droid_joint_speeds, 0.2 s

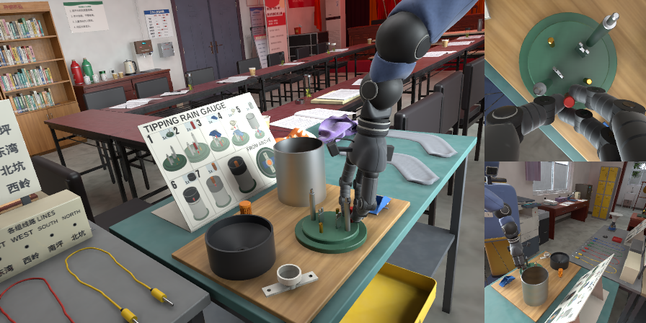R joints 130 8 -131 118 -35 14 -146, 639 103 63, 7 17 -98, 95 -30 2, 0, tips 0 -11 176, 15 14 178, -15 1 175. Torso joints 542. Camera 62 497 456, 90 -25 -35, -30 -94 -12

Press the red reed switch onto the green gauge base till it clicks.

[-0.03, 0.00, -0.02, -0.01, 0.00, -0.03, -0.01, 1.00, 0.000, 0.000, 0.000, 0.000, 0.000, 0.000, 0.000, 0.000, 0.000, -0.001]
